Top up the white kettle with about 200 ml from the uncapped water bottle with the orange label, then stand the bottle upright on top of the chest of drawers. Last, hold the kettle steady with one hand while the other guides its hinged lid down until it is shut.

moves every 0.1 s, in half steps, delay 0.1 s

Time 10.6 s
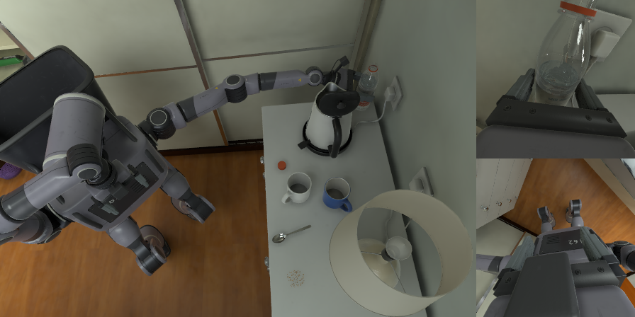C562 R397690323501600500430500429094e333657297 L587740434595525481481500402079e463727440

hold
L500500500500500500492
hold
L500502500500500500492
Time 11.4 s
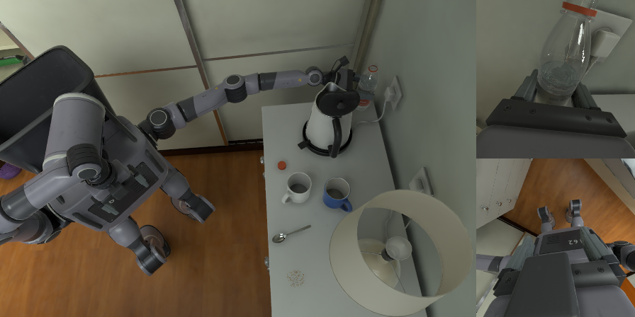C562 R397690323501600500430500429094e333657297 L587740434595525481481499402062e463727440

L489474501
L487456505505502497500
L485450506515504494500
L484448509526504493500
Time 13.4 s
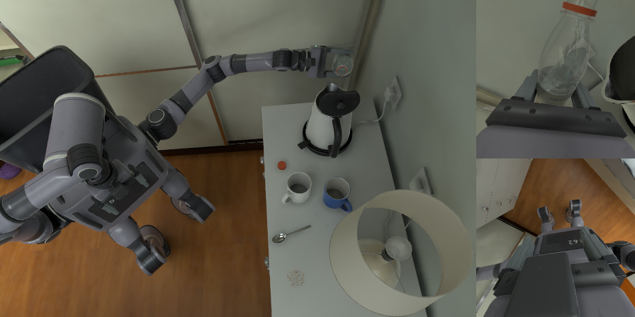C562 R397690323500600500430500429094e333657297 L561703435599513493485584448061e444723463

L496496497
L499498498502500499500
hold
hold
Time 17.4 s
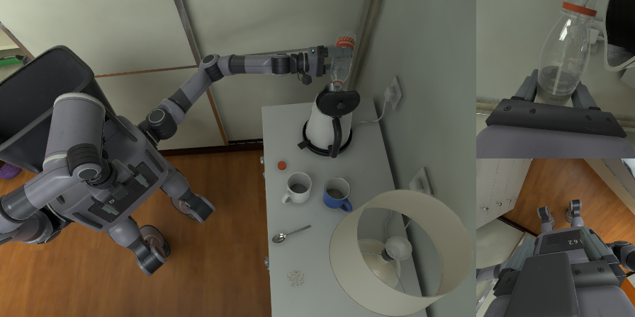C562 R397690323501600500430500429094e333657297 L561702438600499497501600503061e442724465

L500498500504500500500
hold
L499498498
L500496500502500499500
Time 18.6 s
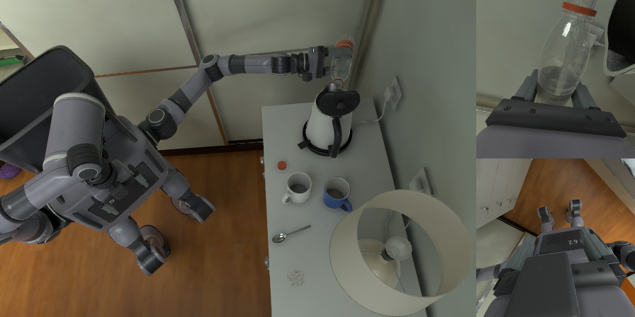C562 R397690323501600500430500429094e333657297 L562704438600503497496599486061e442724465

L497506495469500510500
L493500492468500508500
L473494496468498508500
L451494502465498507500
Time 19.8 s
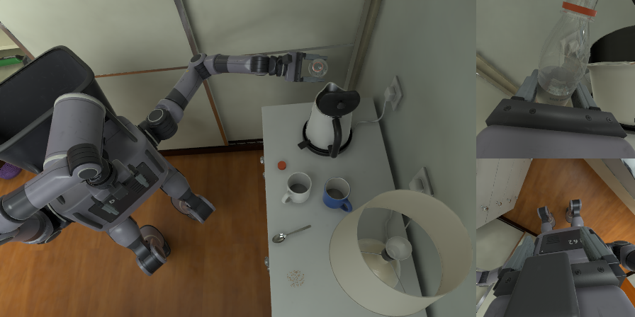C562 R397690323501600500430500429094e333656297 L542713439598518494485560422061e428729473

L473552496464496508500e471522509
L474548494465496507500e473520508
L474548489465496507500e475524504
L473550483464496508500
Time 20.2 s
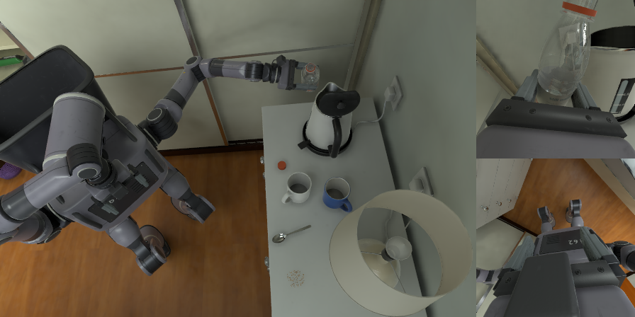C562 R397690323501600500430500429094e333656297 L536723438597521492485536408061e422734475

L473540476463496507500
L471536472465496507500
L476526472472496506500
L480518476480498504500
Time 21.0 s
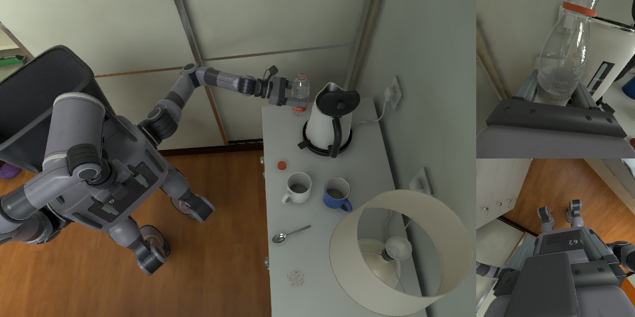C562 R397690323501600500430500429094e333656296 L528738431596525488487500401061e416743475

L499510498
L500508500
hold
hold
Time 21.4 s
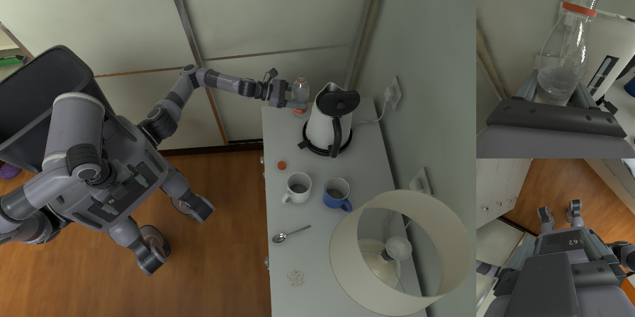C562 R397690323501600500430500429094e333656296 L528739431596524488487501401061e416744475

hold
hold
hold
hold
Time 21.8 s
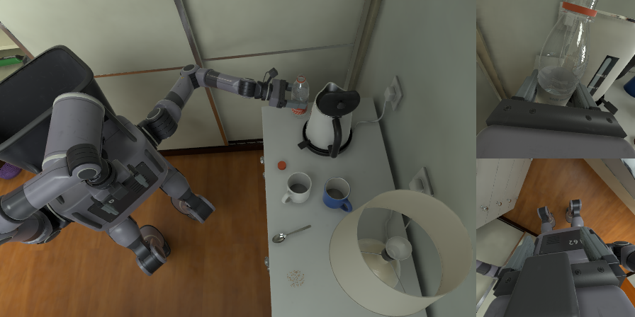C562 R397690323501600500430500429094e333656296 L528739431596524488487500401061e416744475

hold
hold
hold
hold
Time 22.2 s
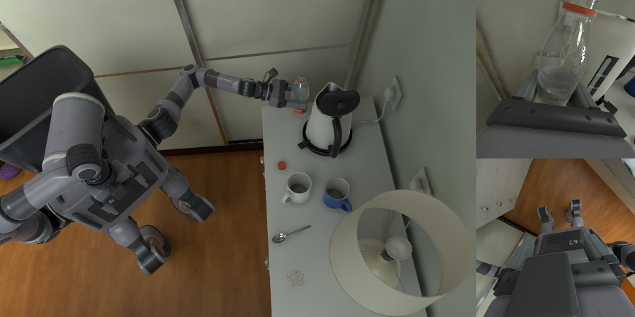C562 R397690323501600500430500429094e333656296 L528739431596524488487500401061e416744475

hold
L500508500501500502533
L500510500
hold
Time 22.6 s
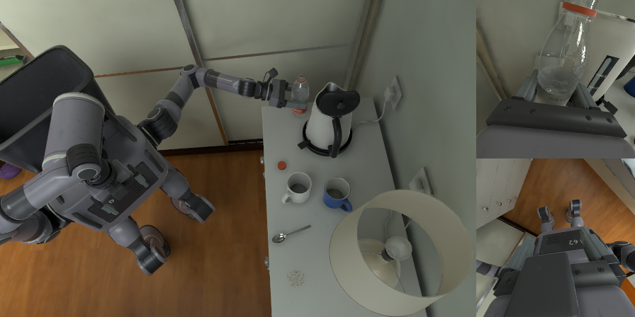C562 R397690323501600500430500429094e333656296 L528739431596524488487500401061e416744475

hold
hold
hold
hold
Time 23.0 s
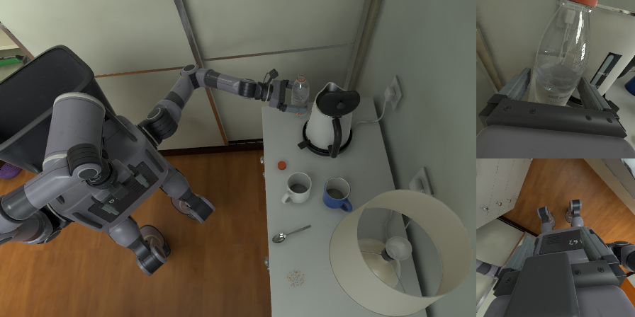C562 R397690323501600500430500429094e333656296 L528741431596525488487501401094e416744475

L492498502
L479494502
L459488504
L444486505
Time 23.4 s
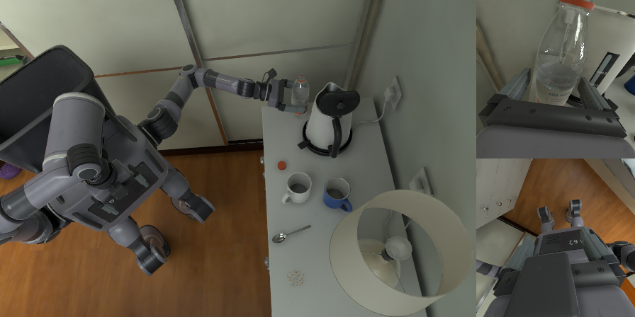C562 R397690323501600500430500429094e333656296 L526740431596525488487501401094e414744475

L430480497499500503500
L422476478501502506500
L432474450499504512500
L457476421492506515492e538484500
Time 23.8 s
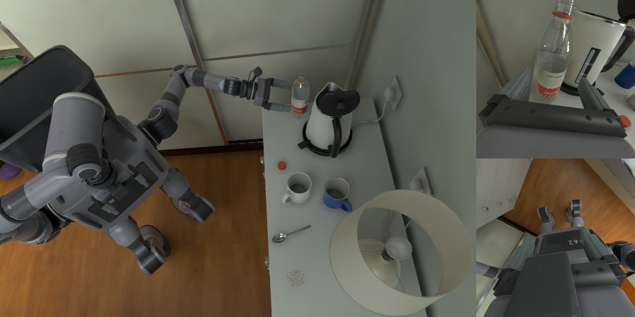C562 R397690323501600500430500429094e333656296 L512736430596527488487500401094e404744477

L485478401491506516500e585478493
L506478394491502516500e614466484
L524478398493498513500e630454466
L539480404494494510500
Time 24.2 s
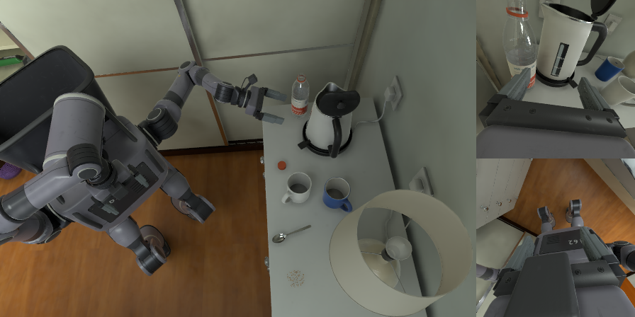C562 R397690323501600500430500429094e333657297 L507731412592536483484494401092e418739475

L549484410497490506492
L558486414500488504500
L564486417501486502492
L567486423503484501500
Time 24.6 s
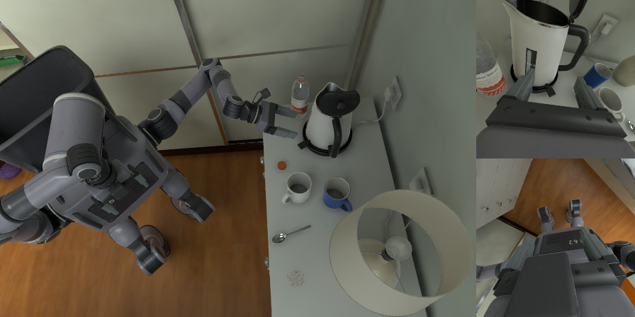C562 R397690323501600500430500429094e333657297 L517727393591541488492491401078e443728464

L564488433503484501492
L559490445504484498500
L549494460504488498500
L537496471502492499500
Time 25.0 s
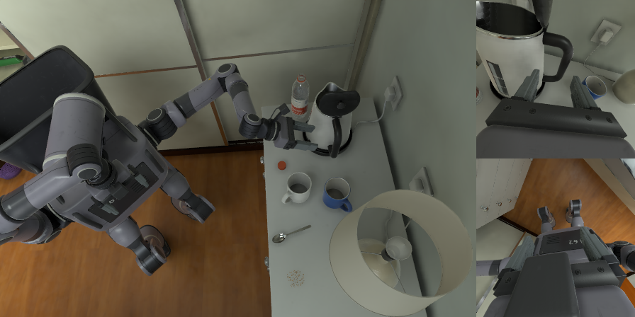C562 R397690323501600500430500429094e333657297 L530725379591541500503493400062e460720446

L521496484502494499500e513488474
L508498493e504490491
L502498499500500500497
L501500502500500500497
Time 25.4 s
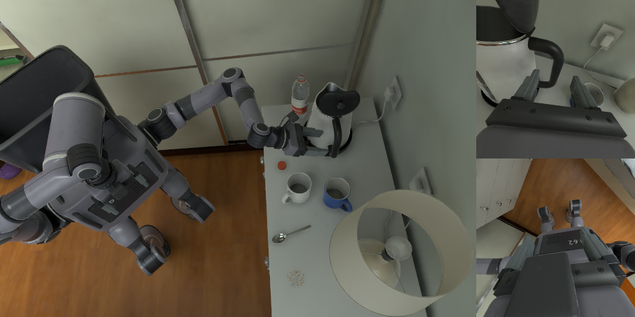C562 R397690323501600500430500429094e333656297 L535724374591540505508494400062e463717439

hold
hold
L500500500500500500497
hold
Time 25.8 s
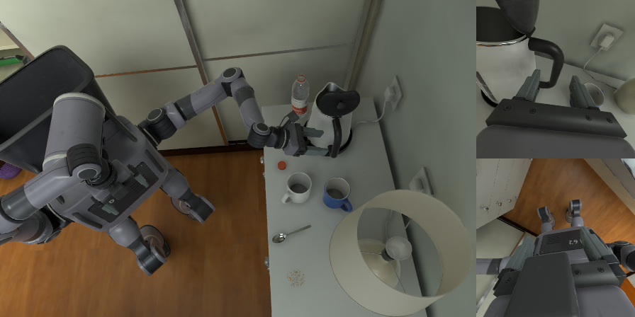C562 R397690323501600500430500429094e333657296 L535724374591540505508494400059e463717439

hold
L514502501
L530506502499500498500
L549512503
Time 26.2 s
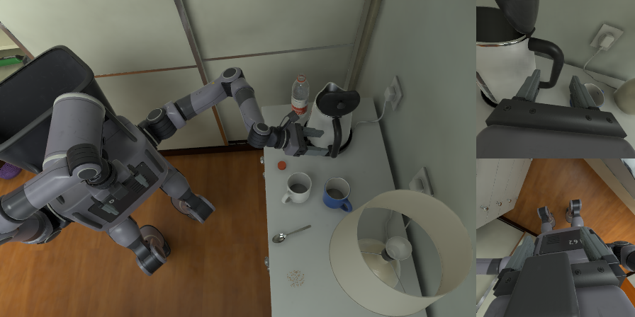C562 R397690323501600500430500429094e333657297 L536724375591540505508494400059e463717439

L561516503
L558516503
L548516501
L535514502
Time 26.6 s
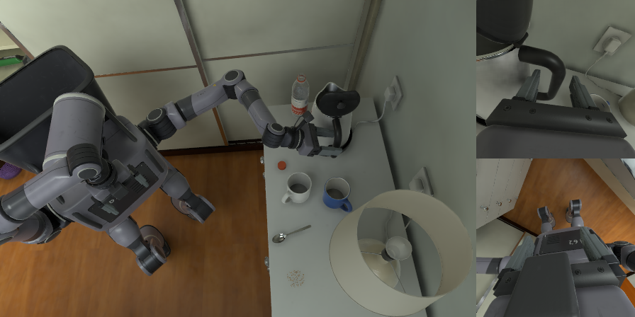C562 R397690323501600500430500429094e333657297 L548727375592540505508494401059e465717436

L525512500
L513506502
hold
L500500500
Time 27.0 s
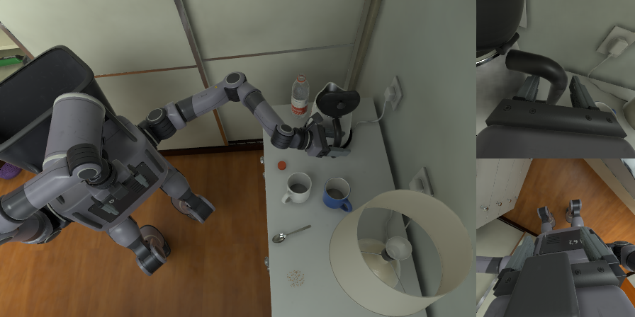C562 R397690323501600500430500429094e333657297 L553729375592540505508494401059e466718434

L499500498499500498460
L500500500500500500460
L500500500500500500460
hold
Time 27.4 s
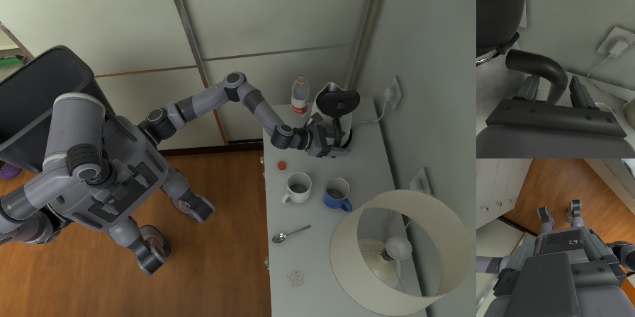C562 R397690323501600500430500429094e333657296 L553729376592539505508494401059e466718434

L500500500500500500460
L499500503500500500473
L501500502500500500500
L501498502503500501500
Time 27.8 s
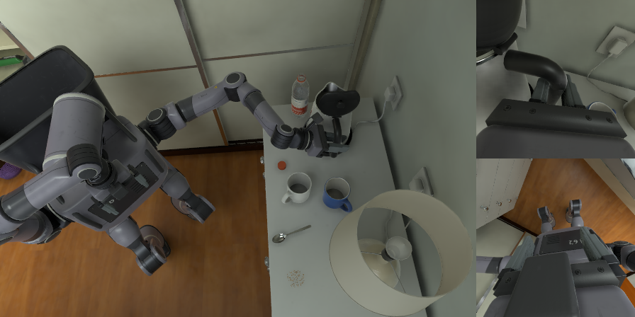C562 R397690323501600500430500429094e333657296 L553729375592539505508494400027e466718434

L501494502504500500500
L501486502509500500500
L499476503512500501500
L497462499513500500500
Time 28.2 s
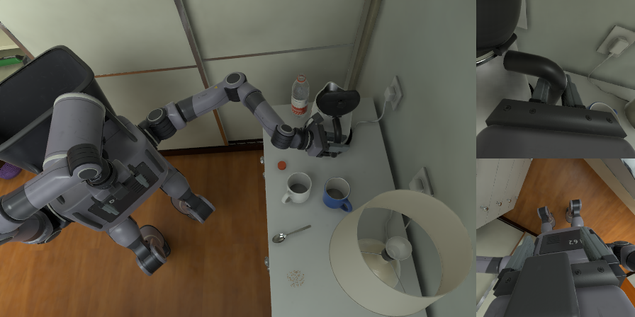C562 R397690323500600500430500429094e333657296 L554729376592539506508496400027e466718434

L496454497
L495452498512500498500
L496458502513500500500
L496472500
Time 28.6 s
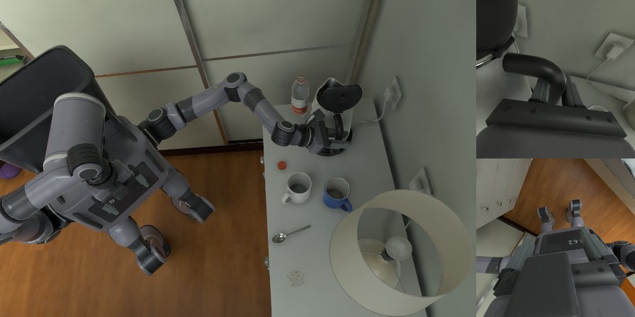C562 R397690323500600500430500429094e333657297 L554722376592539507508499400028e466716432

L497486499
hold
hold
L497494499509500500500
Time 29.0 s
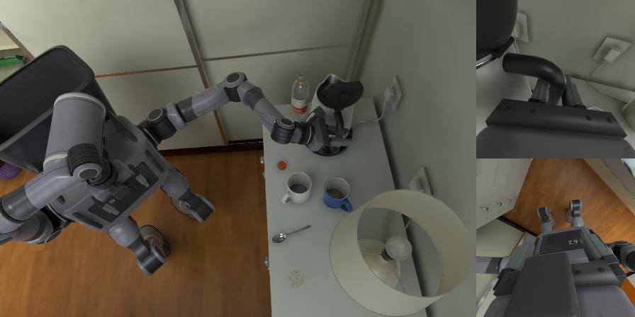C562 R397690323500600500430500429094e333657297 L553720376592539508508501400028e466715431

hold
R497498499502502499460 L495494498509502500500
R497498495504506498460 L491490496
R500498491506512499460 L487486493509504500500
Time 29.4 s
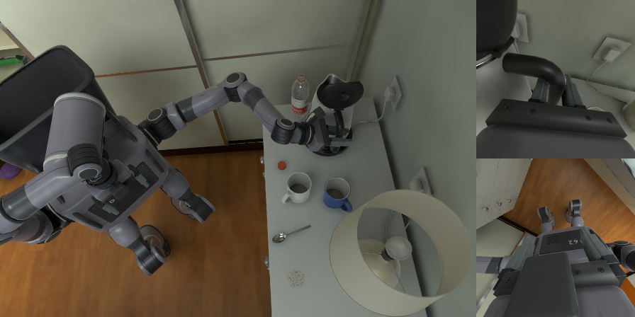C562 R397690323501600500429501429094e333657296 L553720375592539508508502400028e466715431

R500496487508516498500 L482482487507504501500
R500494484510520497500 L478480485507506501500
R500492479512526498473 L472476479507508501500e496486502
R503490476514530497500 L466474475509510500500
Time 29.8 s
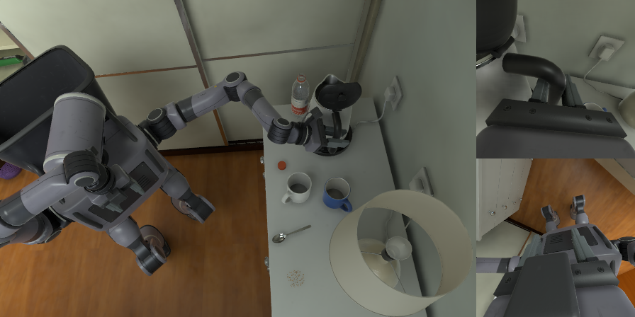C562 R398689321502600505422505438054e332657294 L551718373592539505505502400028e466714432

R505488475516532496500 L460472472509512500500
R505486475516534496500 L456470469507512501500
R505484475517534498500e484502484 L453468468506512499500
R505482475519534497500e483500486 L449468464506514499500
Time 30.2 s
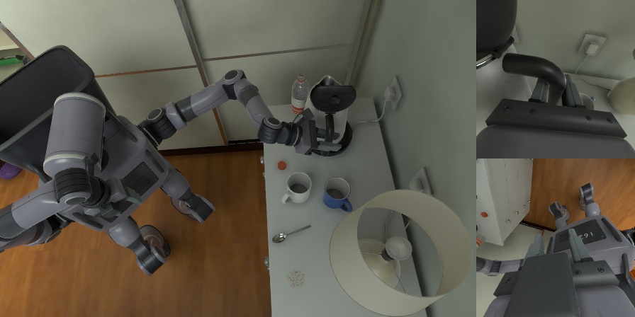C562 R399687315507599515410513458049e329658289 L543713368592540498497502400028e466712432

R506482474518534495500 L444466464506514499500
R509482475516534496500 L438468461507516501500
R510480476517534498500 L431468458509516500500
R511478478519534497500 L425468454506518499500
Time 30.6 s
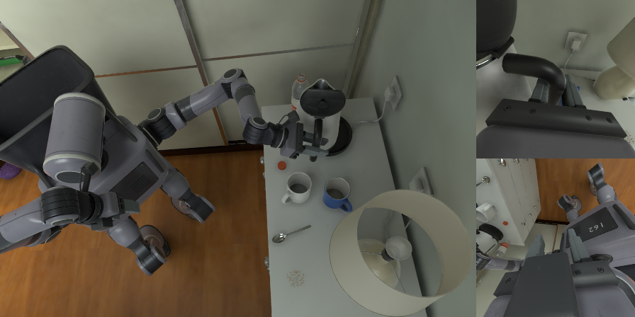C562 R400683310514596525403519483049e326658286 L532708360591540489487501401028e465711432

R511476478519534497500 L418470449506518499500
R513476482517532498500 L414472446506518499500e501478486
R514478483515528499500 L411476446508518498500e502476483
R513480486514526497500 L410480447508518498500e503474476
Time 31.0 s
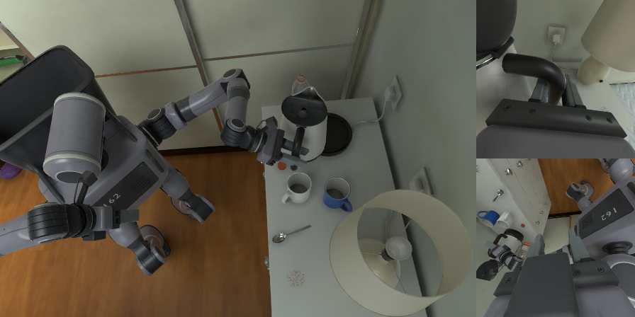C562 R403679306523592533403521510049e325659284 L516702349589540477474501403028e466708429

R514480488514524497500 L409486445507518501500e504474473
R512482489512522498500 L409490445506518499500
R513484491513520500500 L409492445508516498500
R513486491513518500500 L409498445508516498500
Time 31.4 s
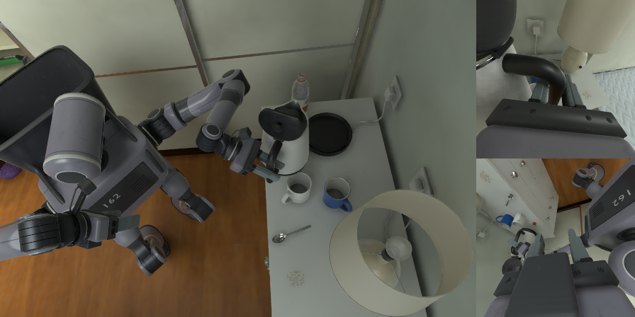C562 R406675303531588538406520529049e325659283 L498700338585540465462500407028e466703423

R513490491513518500500 L410500444508516498500
R513492491511516499500 L411506446506514499500e501474447
R513492491511516499500 L411508446505514497500e497472445
R513492491511516499500 L411510446507514496500e493472438
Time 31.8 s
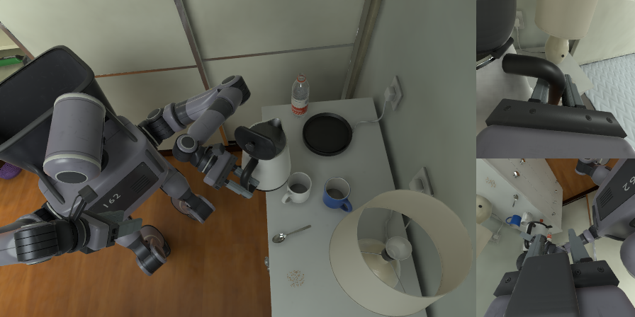C562 R409672301536584541411517542049e326660282 L479701326580541457452500412028e467698412

R512494493512516501500 L411514446507512496500e491474430
R512496493512514501500e504508486 L413516445507512496500e485476426
R511498492512512501500e503508485 L413520445507512496500e481480424
R512500489512514498500 L415522444507512496500e478480421
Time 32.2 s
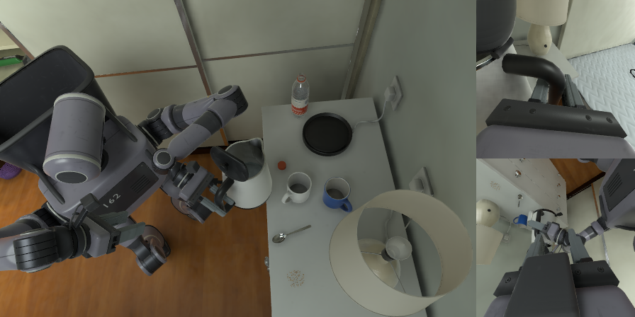C562 R412671299540580544416513553049e327661281 L461704315576541449444499417028e465693398

R513500491512514498500 L415522444507512496500e471480422
R511502492512514501500 L416524446507512496500e460466431
R513504491512514501500 L419526446507510496500e456468431
R510504490512512501500 L421528447506510494500e456482428
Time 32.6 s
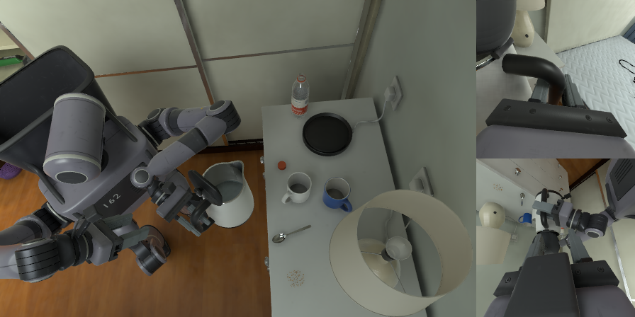C562 R416672297545576547423508563049e326662279 L441711301570542442437499422029e456688378

R510506490512512501500 L425530450506510494500e459496429
R511506492509510500500 L433526457504508495500e459496438
R508504493509508500500 L444518464504506495500e465500448
R505504493507508501500 L458516473506506494500e470500462
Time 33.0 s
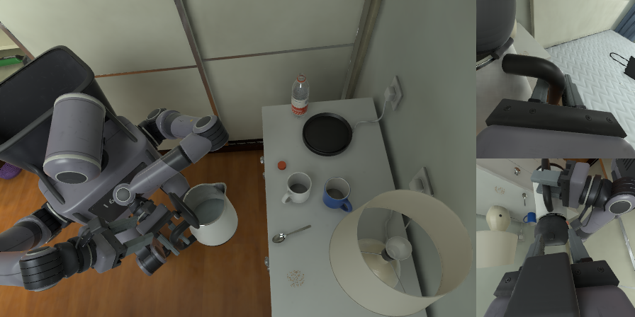C562 R418673295549573548427503569049e326663277 L428716292567541438433499426029e450688367

R504504495504506500500 L469512480e479500473
R502500499502504499500 L481504490e484496484
L489498497e491496491
Le496494500
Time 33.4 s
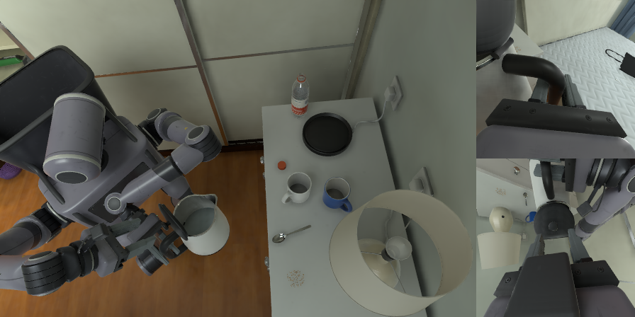C562 R419673294551571549431500572049e325664276 L421720287565541437431499428029e446689361

hold
L499494503505502493500
hold
L501496502505500493500
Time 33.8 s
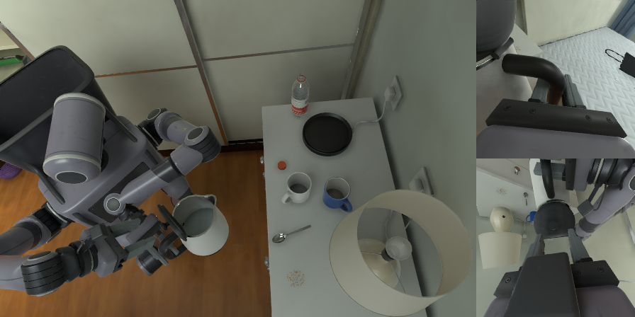C562 R419673294551571549431500572049e325664276 L421720287565541436430499428029e446689361

hold
L498496501503500494500
hold
hold
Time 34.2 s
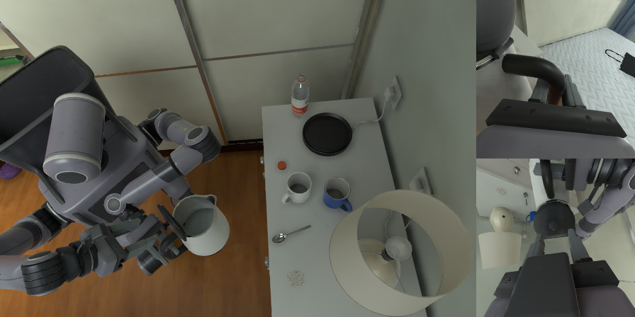C562 R419673294551571549431500572049e325664276 L421720287566540436430500428029e445689361

R517530514502502504500 L499496503
R534556525504504507500
R536556528
R525536521501502502500
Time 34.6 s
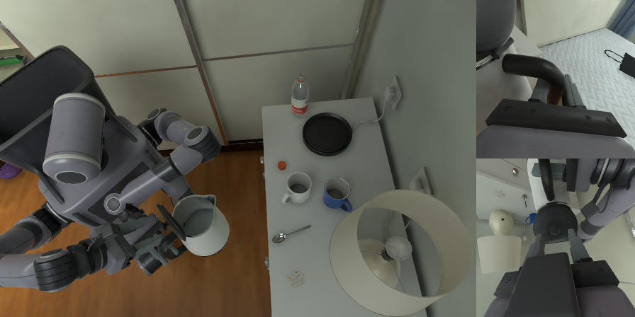C562 R422679297550571549432498573049e327664276 L421720287566540436430500428029e445689361

R513520516
R508512511
R503506505
hold
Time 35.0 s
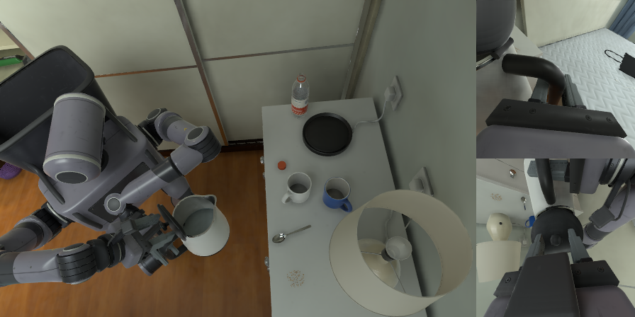C562 R426685300550572549432497573049e329665276 L421720287566540436430500428029e446689361

hold
R498498501500500500472
hold
hold
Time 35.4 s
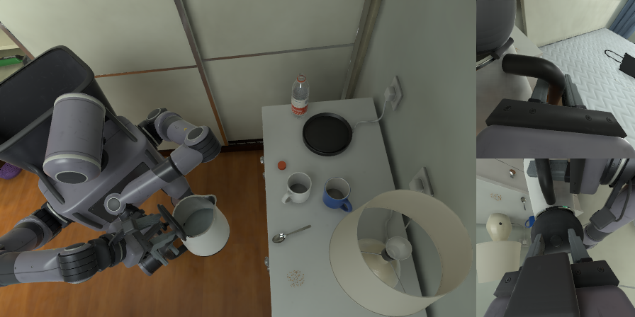C562 R426685300550572549432497573049e330665276 L421720287566540436430500428029e446689361

hold
R500500500
hold
R501500502
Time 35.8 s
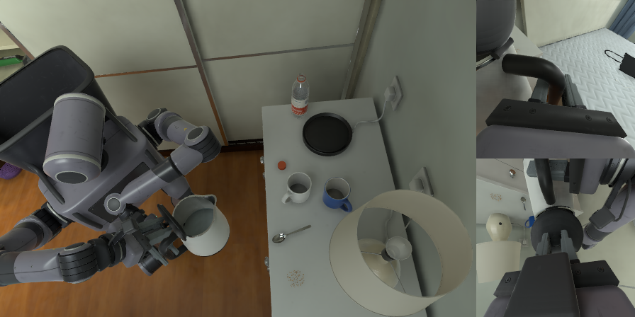C562 R426685300549572549432497573023e330665276 L421720287566540436430500428029e446689361

R505500504498500501500
R510500510496500502500 L499494503505500493500
R517500518496500505500
R521502523494500506500
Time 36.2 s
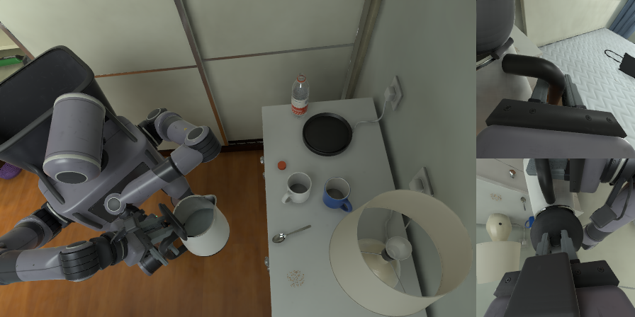C562 R427685301549573548432497573023e331665277 L421720287565540436430500428029e446689361

R528508526491500509500
R530512529490500510500
R531520531490500510500e547502541
R529524528490500510500e544504540
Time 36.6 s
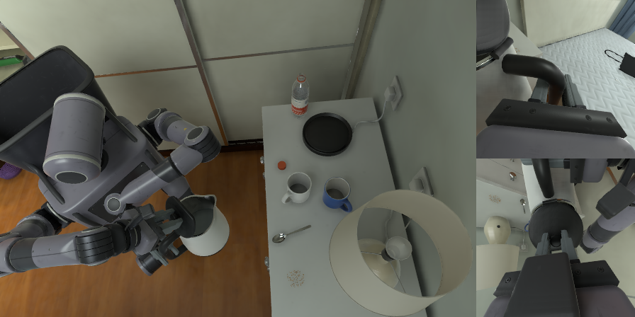C562 R434687307543579544432497573024e342665286 L421720287566539436430500428029e445689360

R528528526490500510500e542508536
R524532523490500510500e540512533 L499496503
R520534521490500510500e536514528
R516534516491500509500e531512524
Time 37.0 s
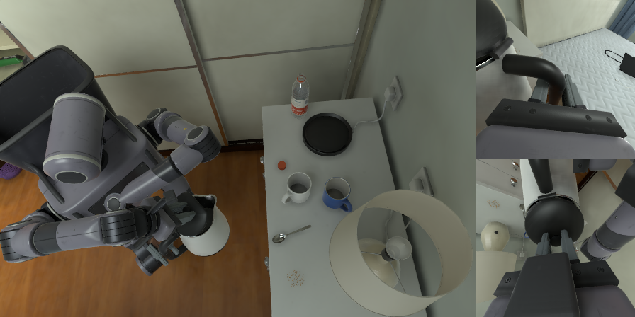C562 R439692312538584538432497574024e349666291 L421720287566540436430500428029e446689361

R514532513493500508500
R509530513492498507500
R507526510494498506500e517512502
R504520507496500505500e512512496
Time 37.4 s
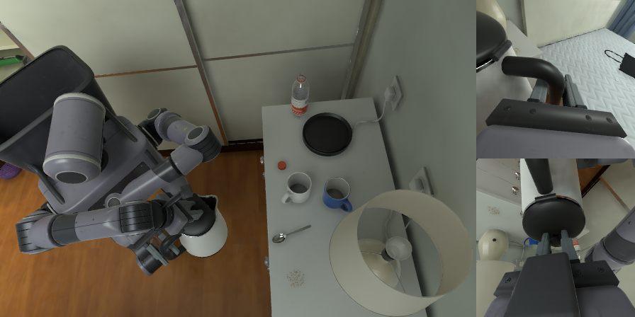C562 R441699315532589533432497574024e354669296 L421720287566540436430500428031e446689361

R503516505
R503512505
R502506504
hold
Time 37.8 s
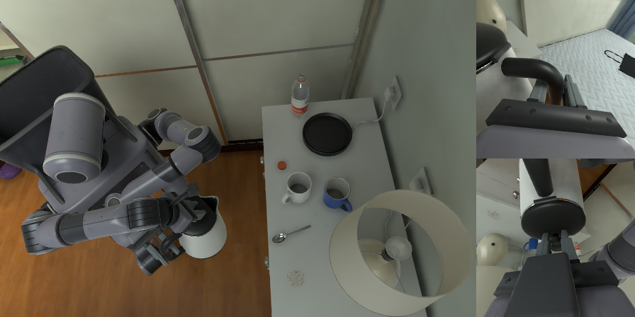C562 R442702315529591531432497574024e356671295 L421720287566539436430500428031e446689361

hold
hold
R499500503502500499526
hold
